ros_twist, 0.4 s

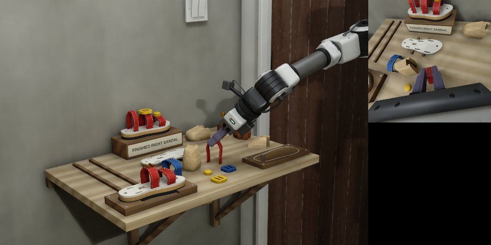R 684 393 905, 55 43 -72, 61 -79 0, 16. Base. Camera -479 1044 1328, 87 -42 -27, -44 -90 -3

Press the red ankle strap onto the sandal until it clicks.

twist: {linear: {x: -0.001, y: 0.004, z: 0.040}, angular: {x: 0.00, y: 0.00, z: 0.00}}
gripper: {position: 0.000}
cmd_vel: {linear: {x: 0.000, y: 0.000}, angular: {z: 0.000}}
